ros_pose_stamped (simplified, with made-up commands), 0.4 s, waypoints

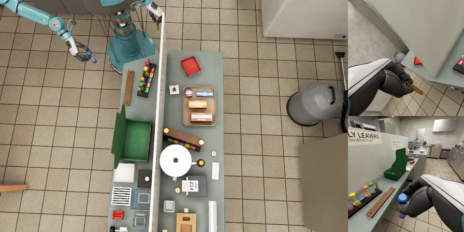R 391 -280 229, 28 58 -77, 90 -43 1, 17, tips 15 28 124, 24 60 125, 6 61 125. L 347 169 229, 1 0 -100, -71 -70 0, 3, tips 14 -37 124, 24 -53 126, 6 -56 125. Base. Camera 1222 -110 1504, -22 10 -97, 41 91 0
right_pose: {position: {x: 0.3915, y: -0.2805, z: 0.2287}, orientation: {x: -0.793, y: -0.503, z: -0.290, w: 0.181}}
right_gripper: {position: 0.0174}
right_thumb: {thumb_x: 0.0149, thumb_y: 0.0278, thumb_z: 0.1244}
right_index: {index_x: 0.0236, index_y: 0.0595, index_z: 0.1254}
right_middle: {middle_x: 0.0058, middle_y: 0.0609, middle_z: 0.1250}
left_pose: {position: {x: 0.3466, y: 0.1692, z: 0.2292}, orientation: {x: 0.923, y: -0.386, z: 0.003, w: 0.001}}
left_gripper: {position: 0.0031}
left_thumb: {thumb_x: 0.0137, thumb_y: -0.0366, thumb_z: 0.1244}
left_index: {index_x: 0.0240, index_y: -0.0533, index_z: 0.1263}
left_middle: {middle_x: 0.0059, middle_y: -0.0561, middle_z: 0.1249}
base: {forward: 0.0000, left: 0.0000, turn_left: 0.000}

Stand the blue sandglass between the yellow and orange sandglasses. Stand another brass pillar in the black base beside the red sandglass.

right_pose: {position: {x: 0.3923, y: -0.2810, z: 0.2282}, orientation: {x: -0.797, y: -0.499, z: -0.289, w: 0.181}}
right_gripper: {position: 0.0031}
right_thumb: {thumb_x: 0.0162, thumb_y: 0.0414, thumb_z: 0.1206}
right_index: {index_x: 0.0229, index_y: 0.0527, index_z: 0.1235}
right_middle: {middle_x: 0.0056, middle_y: 0.0562, middle_z: 0.1233}
left_pose: {position: {x: 0.3463, y: 0.1687, z: 0.2291}, orientation: {x: 0.923, y: -0.385, z: 0.003, w: 0.001}}
left_gripper: {position: 0.0000}
left_thumb: {thumb_x: 0.0170, thumb_y: -0.0514, thumb_z: 0.1197}
left_index: {index_x: 0.0213, index_y: -0.0435, index_z: 0.1224}
left_middle: {middle_x: 0.0056, middle_y: -0.0501, middle_z: 0.1228}
base: {forward: 0.0422, left: -0.0980, turn_left: 0.137}
